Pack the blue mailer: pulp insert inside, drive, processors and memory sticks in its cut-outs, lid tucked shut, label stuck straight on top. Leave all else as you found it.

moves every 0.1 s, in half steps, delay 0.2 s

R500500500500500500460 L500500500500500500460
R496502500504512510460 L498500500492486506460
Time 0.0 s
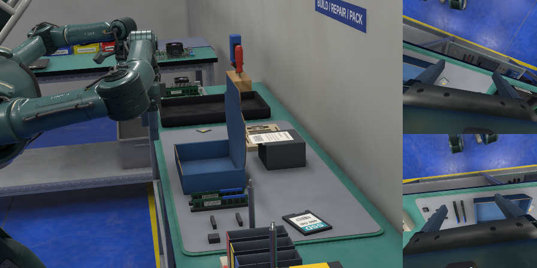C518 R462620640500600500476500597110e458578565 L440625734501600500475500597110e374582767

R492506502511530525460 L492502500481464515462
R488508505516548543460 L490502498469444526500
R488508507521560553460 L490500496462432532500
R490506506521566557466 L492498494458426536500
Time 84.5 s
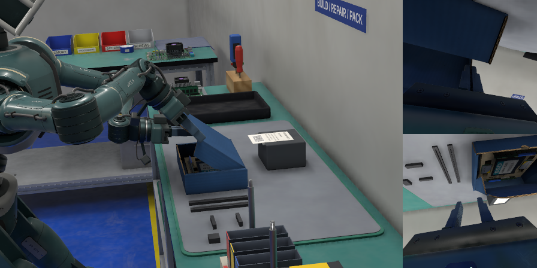C518 R493623639555582515473500596034e438584560 L490642704598512514485504599002e427622769

R486464533483494531500
R488470535481484523500
R494480532483474511500
R497490530484468503500
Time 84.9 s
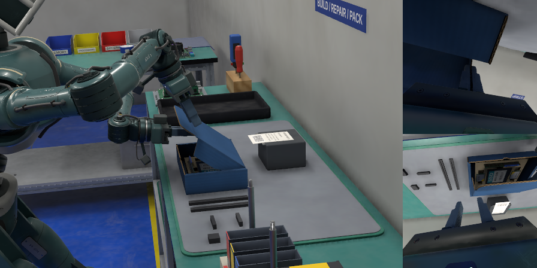C518 R490615646534594507469504595034e446577572 L490642704598512514485504599002e427622769

R499496526484466497500
R501498524484466495500e509486524
R503498522486464495500e507486522
R503498522486464495500
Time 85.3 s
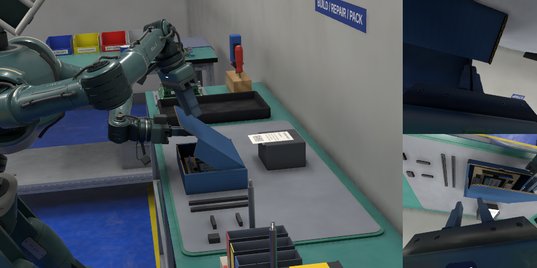C518 R490614652534594503448516584034e449574578 L490642704598512514485504599002e427622769

R501498524486464495500
R501496524486466493500
R501496524486466493500
R501498524486464495500
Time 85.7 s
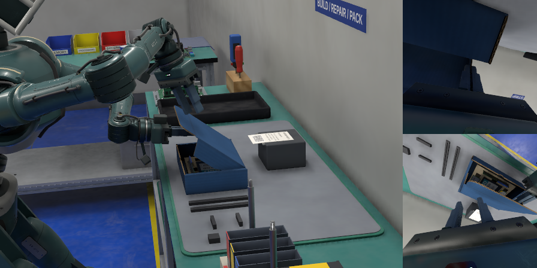C518 R490613657537593503429526565034e451573583 L490642704598512514485504599002e427622769

R503498524486464495500
R503498524486466495500
R501498524486466495500
R501498524486464495500
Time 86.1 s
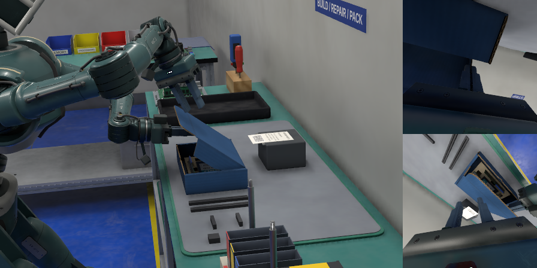C518 R490613662540592502416535542034e452572587 L490642704598512514485504599002e427622769

R501498524488464495500e501488516
R501498524488464495500e501488516
R499496526486464495500
R498500538486466495500
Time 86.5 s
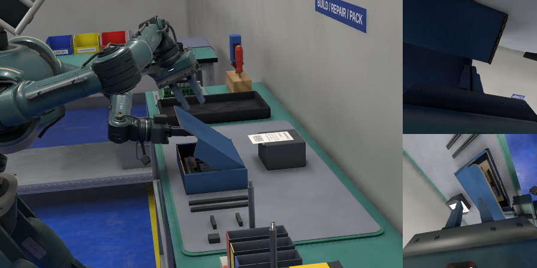C518 R490612667543590504410542515034e453570591 L490642704598512514485504599002e427622769

R493504552488468495500
R487510561490476494500
R483512559
R486510543
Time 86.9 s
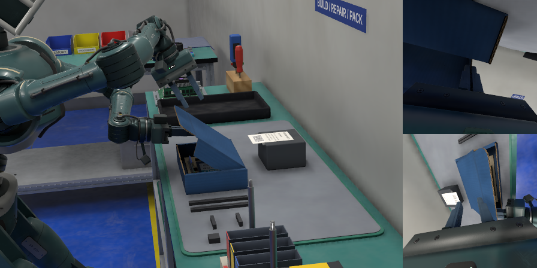C518 R489613677545589505411545491034e455569599 L490642704598512514485504599002e427622769

R493506520500500500500
hold
hold
hold
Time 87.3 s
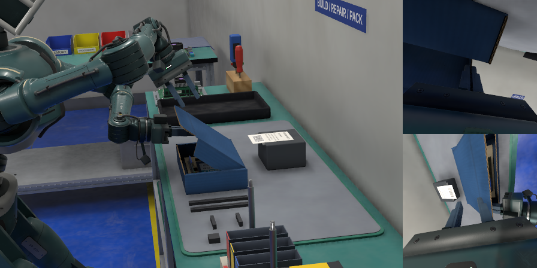C518 R487614682545589505412546489034e456570605 L490642704598512514485504599002e427622769

hold
hold
R502500498
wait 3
R490516498500500500516
R480532499
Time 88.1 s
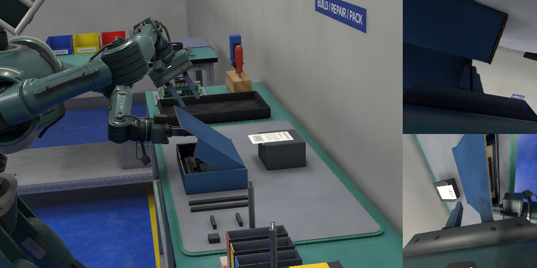C518 R487614682545589505412546489034e456570604 L490642704598512514485504599002e427622769

R478540499
R484542499
R492548498e504516498
R504554500e506522500
